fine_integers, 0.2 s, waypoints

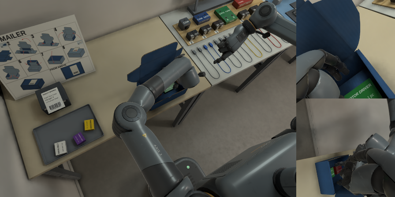R 536 -303 1084, 44 24 -87, -49 87 0, 0, tips 35 77 94, 30 110 120, 6 40 65, -13 37 59. L 569 -85 928, 0 0 -100, -100 -1 0, 66, tips 16 -5 124, 27 -88 125, 6 -88 125, -13 -40 67. Base. Camera 213 315 1791, 34 -26 -90, -49 -87 7
53567,-30271,108445,-6625,25440,1785,0,3530,7713,9400,2955,11021,12035,560,4027,6481,-1299,3727,5938,56857,-8500,92798,-22295,22119,79,6627,1618,-531,12378,2732,-8808,12516,560,-8808,12513,-1311,-4024,6662,0,0,0

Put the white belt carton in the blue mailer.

53565,-30264,108444,-6626,25441,1779,0,3526,7731,9366,2978,11046,12063,560,3995,6515,-1287,3730,5929,56411,-6261,95380,-22930,21588,221,6670,1631,-538,12381,2748,-8825,12515,560,-8826,12515,-1329,-3994,6616,1,0,1
